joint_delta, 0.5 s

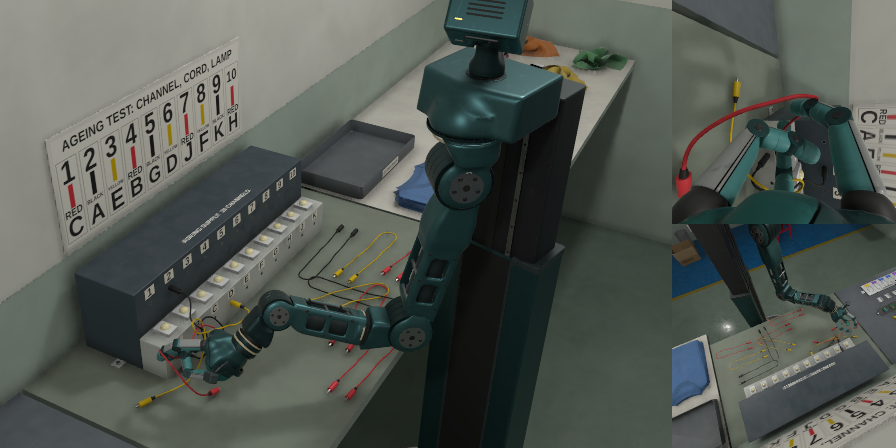R joints 42 6 103 18 -64 38, 482 -361 882, 54 -79 -28, -44 -55 71, 27, tips 0 30 106, 15 9 152, -16 9 152. Torso joints 646. Base. Camera 1235 698 2009, -64 -55 -53, -66 75 3

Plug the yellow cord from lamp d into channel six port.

R537583435656458831500t500500500i501500500m500500500 B500500500
